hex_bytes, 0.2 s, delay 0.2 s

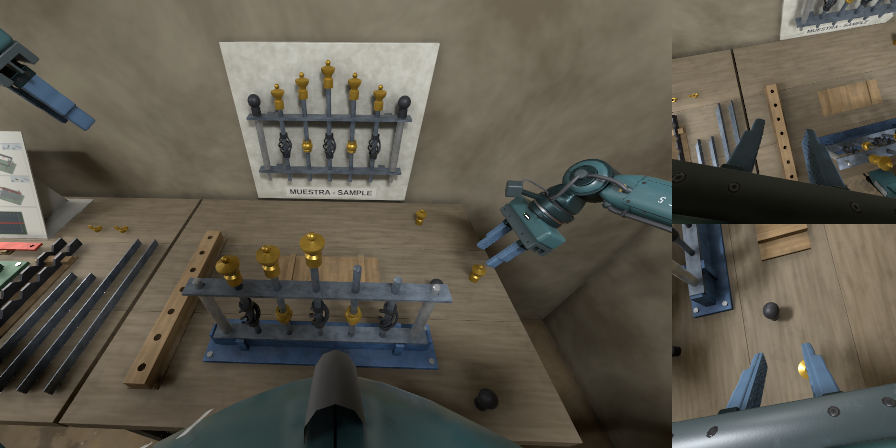R 330 431 368, -47 88 1, 2 0 100, 41. L -376 141 374, 18 90 39, 89 1 -45, 44. Base. Head 0 43. Camera 566, 0 69 73, 100 0 0

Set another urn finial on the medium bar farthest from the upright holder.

6E186C821800800800A1180080080080080080099D800800800800800
